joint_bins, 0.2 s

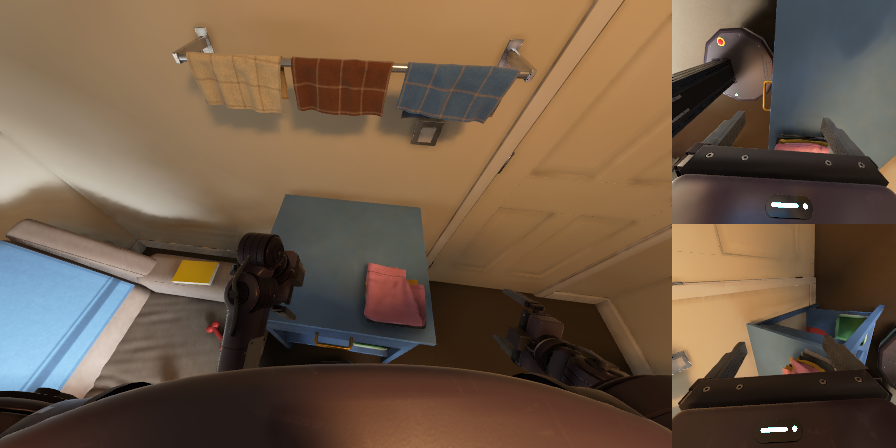R joints -35 115 -65 134 62 -25 -6, 270 -421 187, 69 -10 -71, -70 12 -70, 110. L joints -16 -8 -14 128 -2 -113 -84, 338 97 192, -2 -17 -98, 99 -13 0, 110. Torso joints 861. Base. Camera 127 -4 764, 60 -1 -80, -2 -100 0

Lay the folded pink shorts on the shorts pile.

done
